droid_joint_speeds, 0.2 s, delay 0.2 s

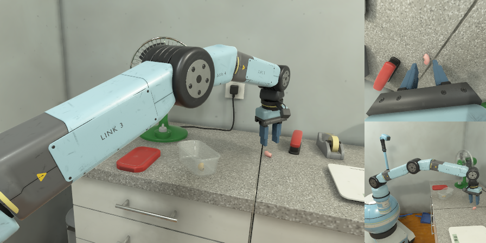R joints -21 63 1 36 -1 71 -63, 1042 334 934, 15 5 -99, -98 11 -14, 38. Camera 363 -319 1243, 44 86 -27, 89 -45 4

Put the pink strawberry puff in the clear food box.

[0.00, 0.08, 0.00, 0.06, 0.01, -0.15, 0.09, 0.59]
